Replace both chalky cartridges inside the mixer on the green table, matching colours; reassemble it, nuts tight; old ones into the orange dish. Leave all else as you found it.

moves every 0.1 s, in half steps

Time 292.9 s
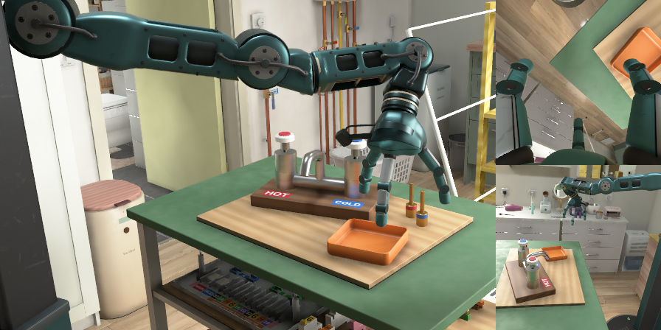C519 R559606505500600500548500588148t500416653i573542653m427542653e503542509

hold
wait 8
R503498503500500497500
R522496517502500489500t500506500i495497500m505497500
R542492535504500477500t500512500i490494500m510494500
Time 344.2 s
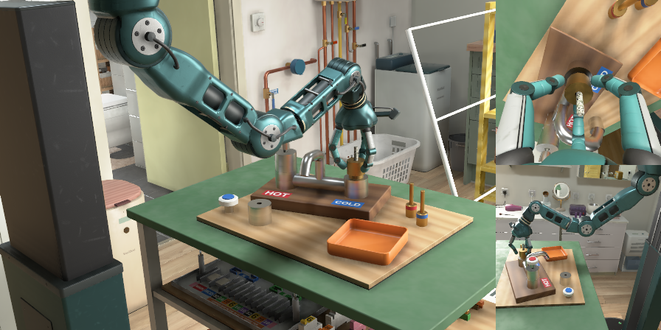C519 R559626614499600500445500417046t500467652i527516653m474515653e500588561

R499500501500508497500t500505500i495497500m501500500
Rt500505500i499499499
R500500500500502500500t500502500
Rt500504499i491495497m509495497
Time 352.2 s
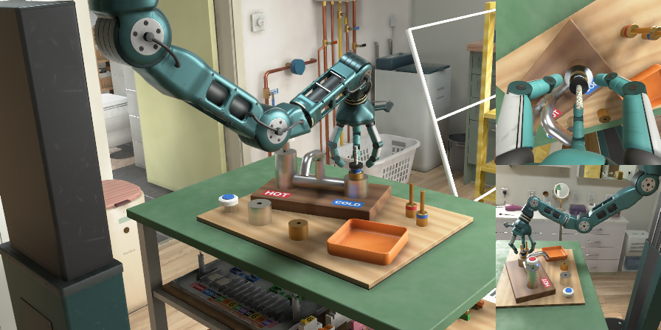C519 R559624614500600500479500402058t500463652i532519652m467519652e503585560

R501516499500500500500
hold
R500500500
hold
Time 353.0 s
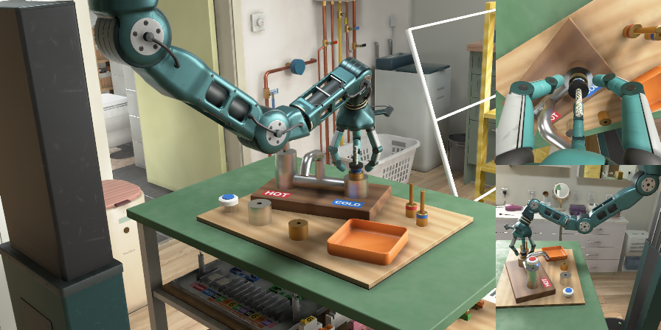C519 R559626614500600500479500402052t500466652i529517652m470517652e503586560

Rt500504500i496498500m504498500
Rt500504500i496498500m504498500
Rt500504500i496498500m504498500
Rt500504500i496498500m504498500
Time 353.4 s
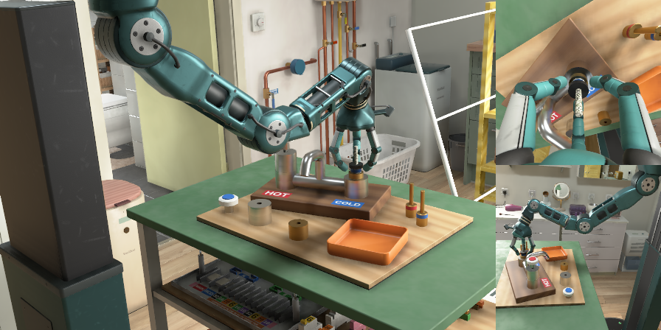C519 R559626614500600500479500402041t500471652i525514652m475515652e503586560

Rt500504500i496498500m504498500
Rt500504500i496498500m504498500
Rt500504500i496498500m504498500
Rt500504500i496498500m504498500
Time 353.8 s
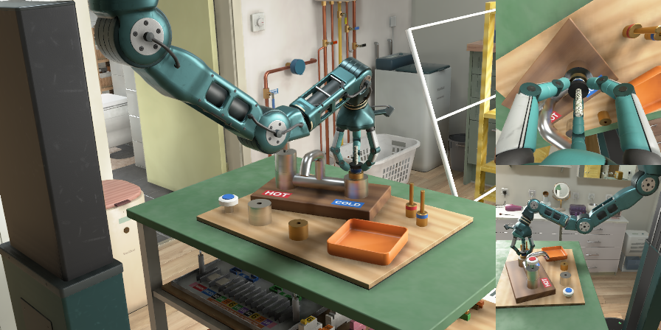C519 R559626614500600500479500402031t500476652i521512652m479512652e503586560

Rt500504500i496498500m504498500
Rt500502499i497498498m503498498
Rt500505497i492495496m508495496
Rt500509496i488493494m512493494
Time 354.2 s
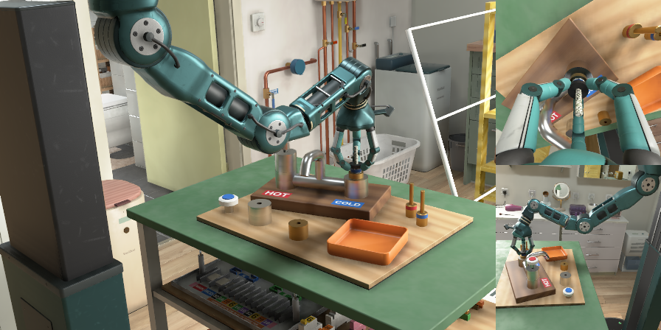C519 R559626614500600500479500402028t500478652i519511652m480511652e503586560

hold
hold
R500484500
R500464500
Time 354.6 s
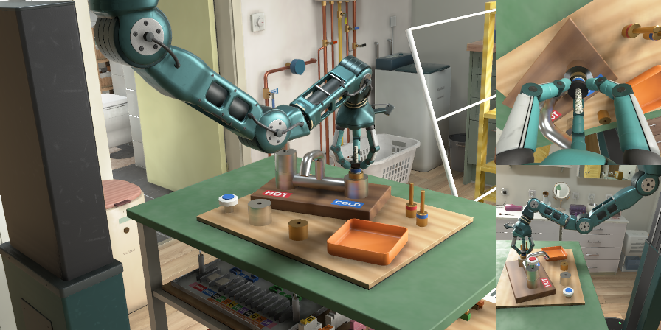C519 R559624614500600500479500402027t500478652i519511652m481511652e503586560

R500442500
R500428500
R503412497500506500500
R510406490500514500500
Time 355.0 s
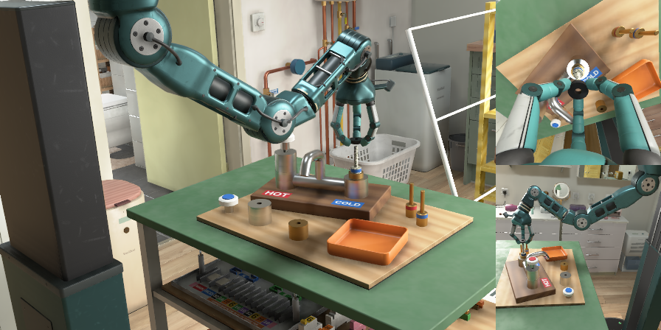C519 R559608613501600500476500403027t500478652i519511652m481511652e506581562

R532436467500524500500
R556480443499530501500
R569522430499534501500
R570546429500536500500
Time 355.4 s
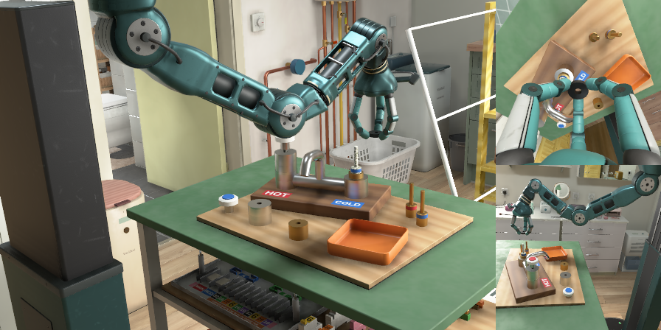C519 R571606601500600500456500410027t500478652i519511652m481511652e512578558

R569560430500536500500
R566560433500534500500
R562558437500534497500
R557554441500532497500
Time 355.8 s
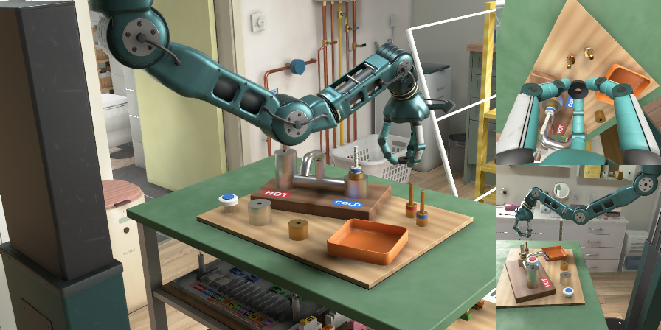C519 R583617589499600500437500423027t500478652i519511652m481511652e514579550

R546548450500526497500
R536542463500518500500
R522536477500510500500
R511526489
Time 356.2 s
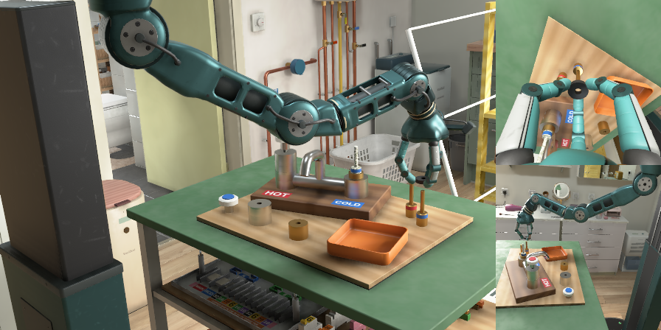C519 R591626581499600500426499433027t500478652i519511652m481511652e517578546

R503514497
hold
hold
R499504501
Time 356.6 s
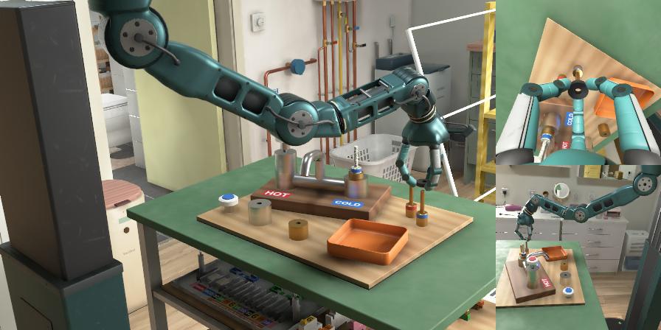C519 R591628580500600500426500433027t500478652i519511652m481511652e517578546

R499510501
R500512503
R500512503
R500512503
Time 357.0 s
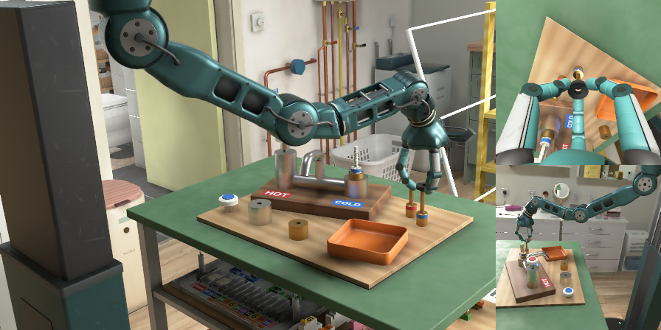C519 R591630581500600500426500433027t500478652i519511652m481511652e517578546

R499512501
R500510500
R500510500
R500508500
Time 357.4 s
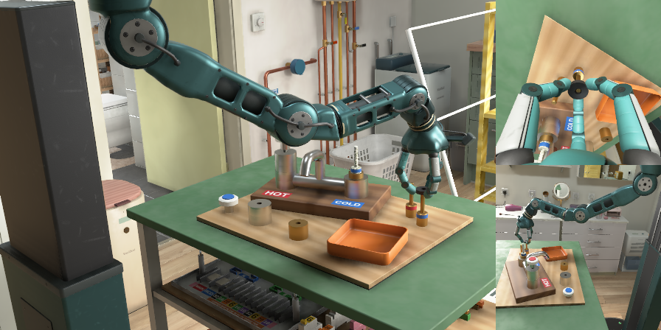C519 R591633581500600500426500433027t500478652i519511652m481511652e517578546

hold
hold
hold
R499514499
R499530499i489492494m510493495
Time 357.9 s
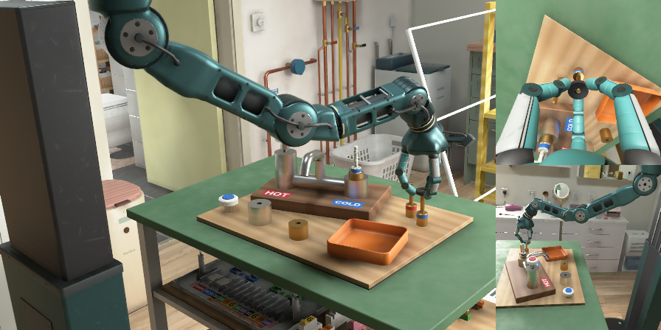C519 R591633581500600500426500433027t500478652i519511652m481511652e516579546

R500542500i490492494m510493495
R501544501t500509496i490492495m510493495
R500536500i490493495m510493495
R500526500i490493495m510493495
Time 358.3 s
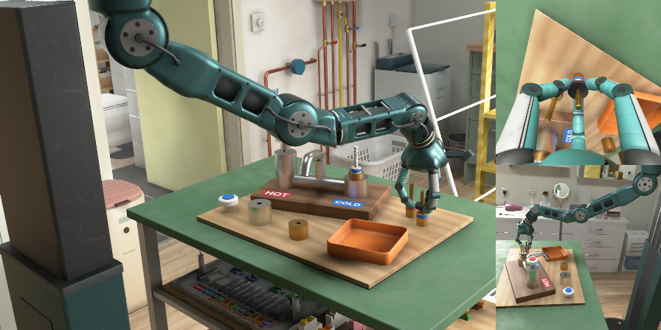C519 R591642581500600500426500433027t500478652i519511652m481511652e517578546

R500514500i490493495m510493495
Ri490492495m510493495
Ri490492495m510493495
Ri490492495m510493495
Rt500506497i492494496m508494496
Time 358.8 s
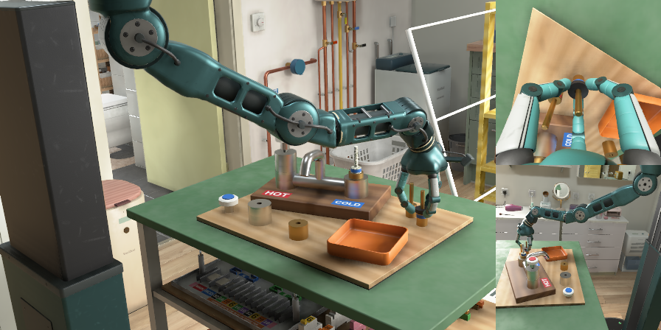C519 R591644581500600500426500433027t500478652i519511652m481511652e517578546

R500502500t500502499i497498499m503498499
Rt500499500i501500500m499500500
Rt500499500i501501500m499501500
R500496500t500498500i501501500m498501500
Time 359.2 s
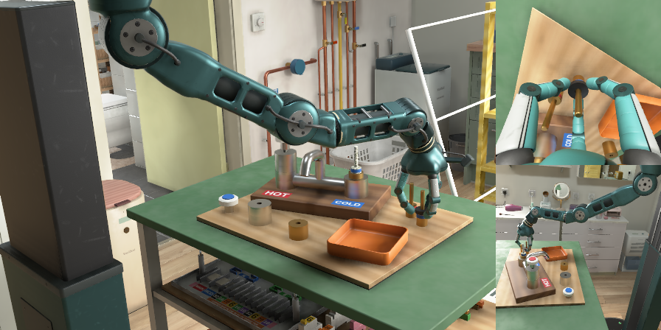C519 R591644581500600500426500433031t500476652i520512652m479512652e517578546

R500480500t500498500i502501500m498501500
R500464500t500495500i505503500m495503500
R500444500500498500500t500494500i506503500m495503500
R496428501500492500500i505503500
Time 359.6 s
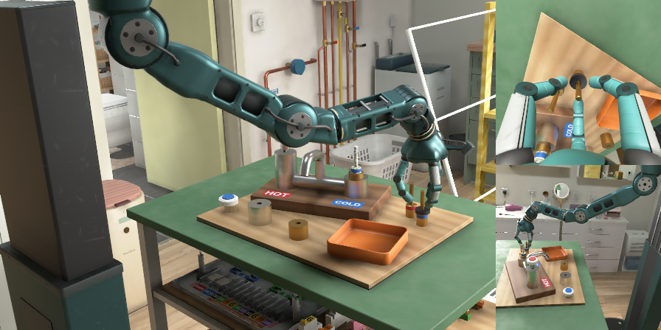C519 R591637581500600500427500432040t500471652i524514652m475514652e516579546

R485414516500480500500
R469412531500470500500m499501500
R450422551500464500500
R436440566499462501500
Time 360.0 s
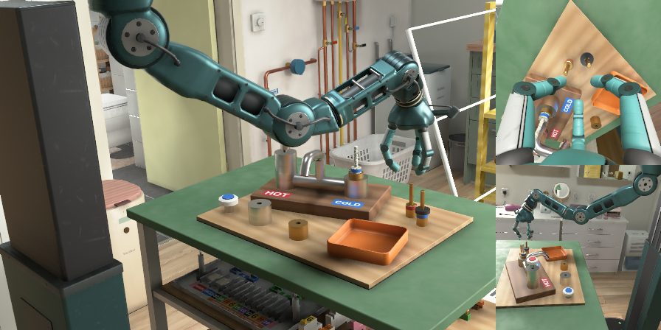C519 R585620587501600500441501419046t500469652i527516652m473516652e515579548

R427454574499462501500
R426462576499464501500
R427468574500466503500
R431472570501466501500
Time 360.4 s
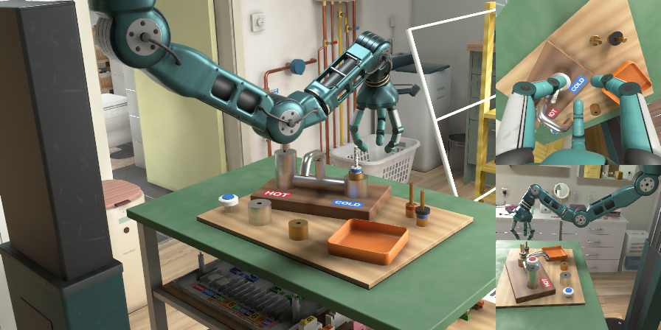C519 R568610604500600500467500406046t500469652i527516652m473516652e511580556

R443478559501472501500
R452488546500480500500
R469502531500490500500
R482512519
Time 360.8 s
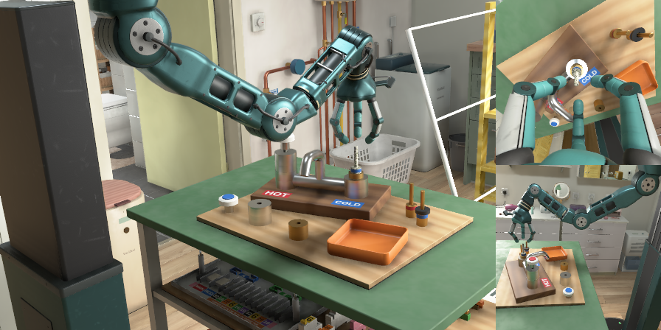C519 R559609613501600500479500402046t500469652i527516652m473516652e507580562

R493510507
hold
hold
R501514499t500501500i498499500m502499500
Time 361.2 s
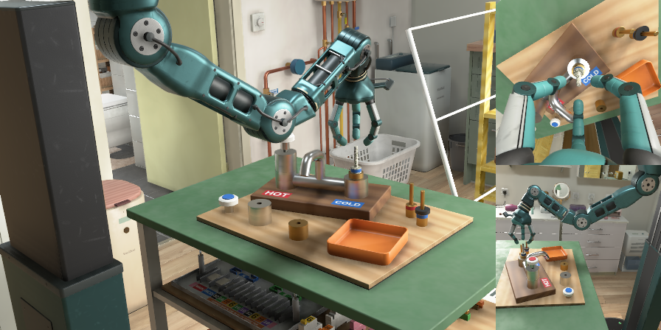C519 R559610614501600500479500402046t500469652i527516652m473516652e506581562

R500530500t500507500i493496500m507496500
R500546500t500511500i490494500m510494500
R500552500t500503501i499499500m501499500
R501548499t500503499i494497498m506497498
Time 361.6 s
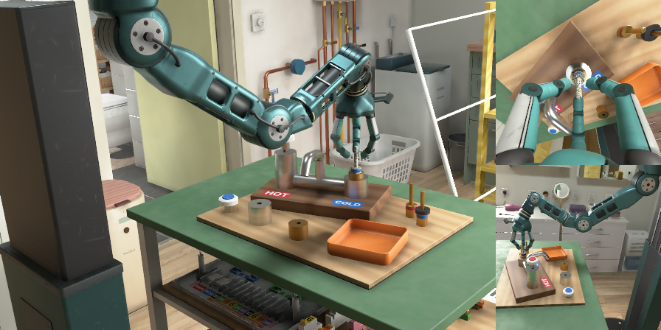C519 R559620614500600500479500402031t500477652i521512652m479512652e505584561

R501536499t500501500i498499500m502499500
R499520499i499499500m502499500
Rt500505499i495497498m505497498
R500500500t500501500i499499500m501499500
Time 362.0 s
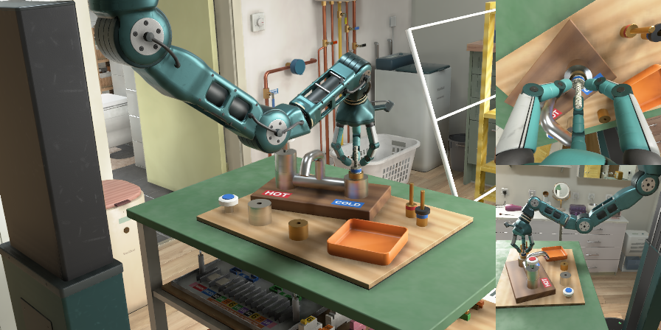C519 R559623613501600500479500402022t500480652i516509651m484509651e503586560

Rt500501500i499499500m501499500
Rt500500501i501501502m499501502
Rt500503501i498499501m502499501
Rt500504501i497498501m503498501
Rt500505500i496497500m505497500
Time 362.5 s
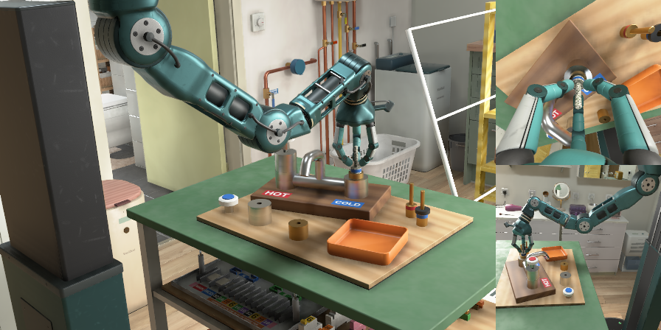C519 R559623613501600500479500402017t500483653i515509653m485508653e503585560

Rt500506500i495497500m505497500
Rt500506500i495497500m505497500
Rt500505500i495497500m505497500
Rt500501500i495497500m505497500
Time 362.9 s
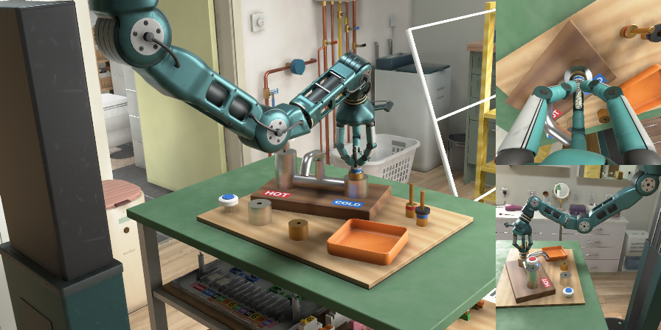C519 R559623614501600500479500402007t500489653i510506653m490506654e503585560

Rt500504498i496498498m504498498
Rt500509495i490494493m511494493
Rt500515492i484491489m516490488
Rt500516491i482490487m518489487
Rt500515492i483490488
hold
Ri483490489
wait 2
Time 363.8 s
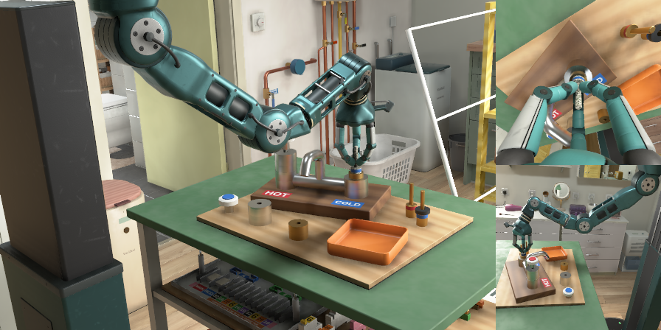C519 R559623614500600500479500402004t500490652i509505652m491505652e503585560

R500486500
R500476500
R500466500
R500464500
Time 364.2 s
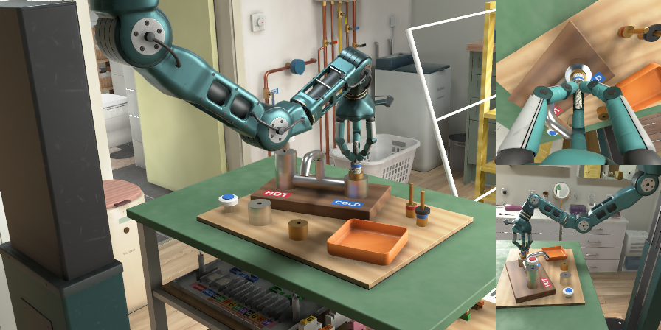C519 R559620614500600500479500402004t500490652i509505652m491505652e504585560

R499460499
R499468499
R499482499
hold
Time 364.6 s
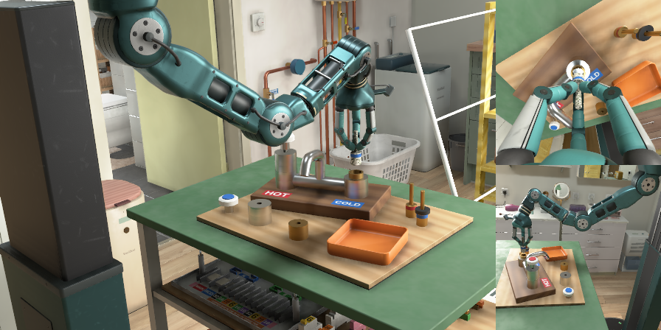C519 R559614613501600500479500402004t500490652i509505652m491505652e505583561

R500504500
hold
R499500499
R498488487
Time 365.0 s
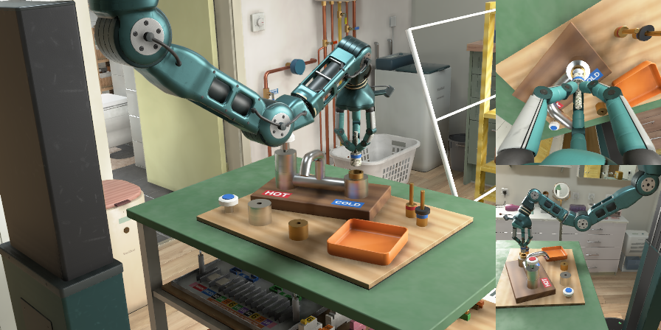C519 R559614613501600500479500402004t500490652i509505652m491505652e505583561

R500482472500502500500
R499488449500510500500
R499502429499516501500
R498516408499522501500
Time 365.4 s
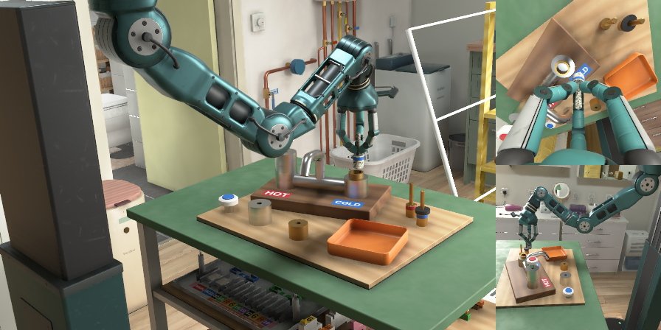C519 R559613601500600500471500404004t500490652i509505652m491505652e505587556

R497522397500528500500
R496528390500530500500
R496528390499530501500
R497530388499530501500
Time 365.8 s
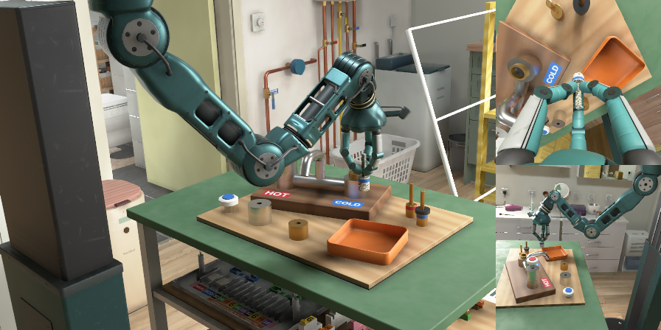C519 R558618578500600500451500413004t500490652i509505652m491505652e499597543

R497530391500528500500
R497530394500528500500
R496528401499526501500
R498528417499522501500
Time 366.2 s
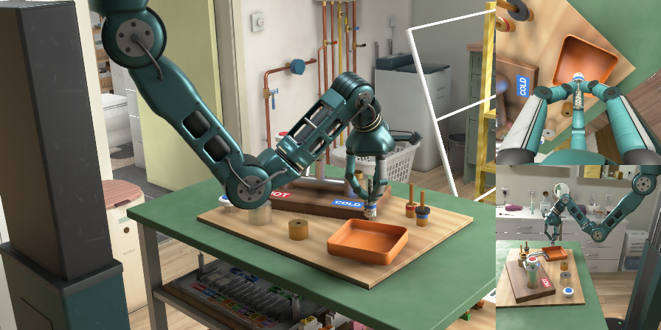C519 R557625556500600500435500424004t500490652i509505652m491505652e493604532

R498528436499516499500
R500526460499510499500
R500522480
R501512493
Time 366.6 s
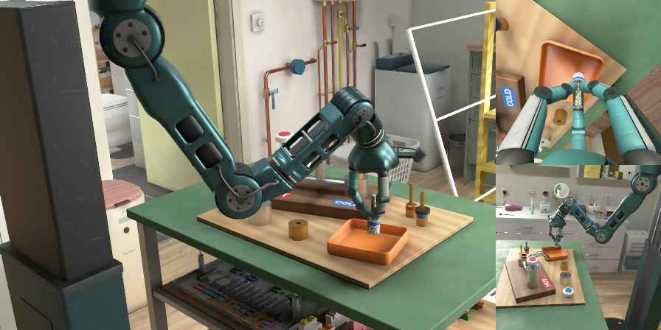C519 R557630549500600500430500428004t500490652i509505652m491505652e489606528

Ri483489488m517489488
R500500500i483489488m517489488
Ri484489488m517489488
R499502501i484489488m517489488
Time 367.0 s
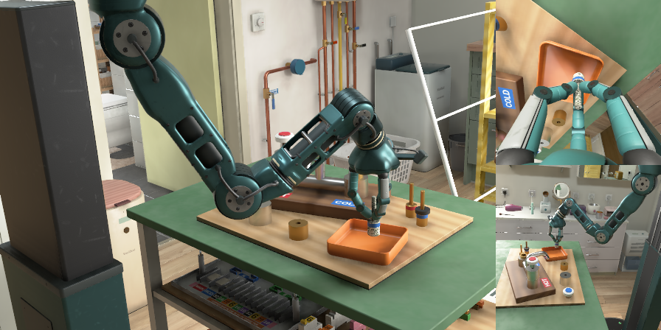C519 R557630549500600500430500428003t500490652i509505652m491505652e489606528

R499512501i484489488m517489488
R500526500i484489489m517489488
R500538500i484489489m517489488
R500542500i484489489m517489488
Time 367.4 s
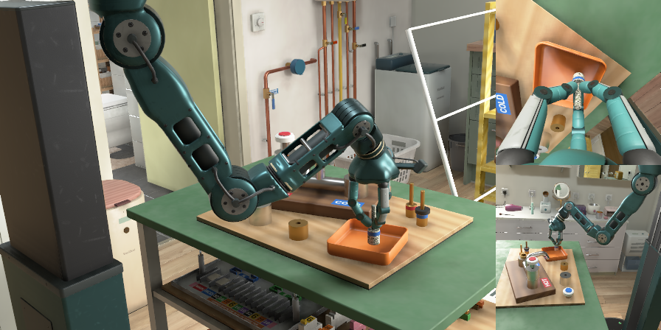C519 R557636549500600500430500428003t500490652i509505652m491505652e487607527

R499536499i484489489m517489488
R500524500i484489489m517489488
R500512500i484489489m517489488
Ri484489489m517489488
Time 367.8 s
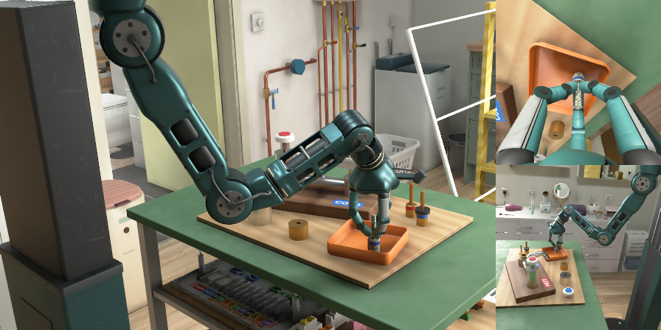C519 R557641549501600500430500428003t500490652i509505652m491505652e485608527

Ri484489489m517489488
Ri484489489m517489488
Rt500511494i488491492m513491491
Rt500504499i496497498m504497498
R499504501t500499500i501500500m499500500
Rt500499500
R500500500t500498500i501501500m499501500
R500486500t500498500i502501500m498501500
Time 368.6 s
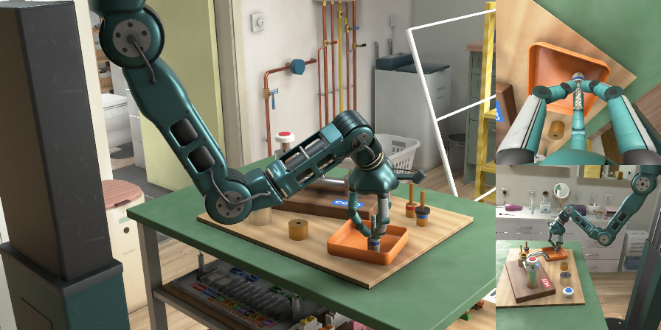C519 R557641549501600500430500428007t500488653i510506652m490506653e484608527

R500470500t500494500i505503500m495503500
R503450503t500490500i509505500m490506500
R509438508
R526436525500502500500
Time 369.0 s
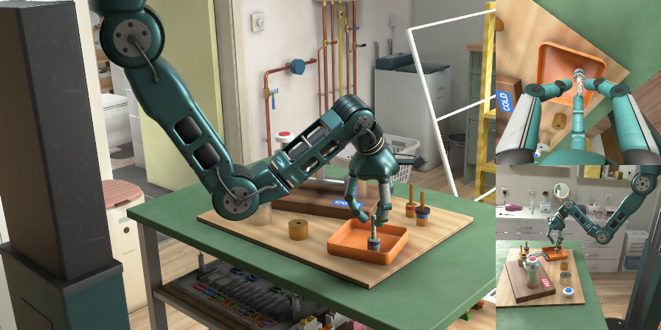C519 R558633549501600500430501428023t500480653i517510652m483510653e489606528

R546442542499504501500m498501500
R563462559499504501500
R572482570500504500500
R574496573
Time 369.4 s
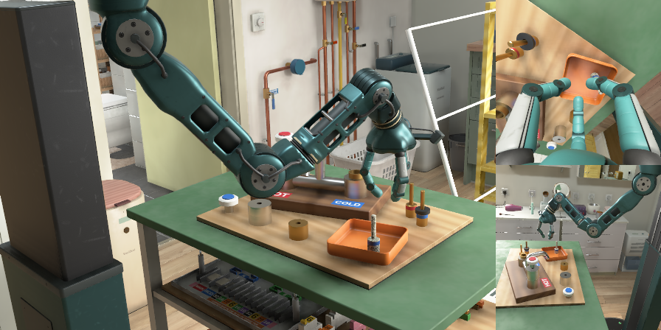C519 R570623561500600499428499430030t500477653i520512653m480512653e501598535

R576500571501504499500
R570504566
R564506560501502499500
R554510550501502499500
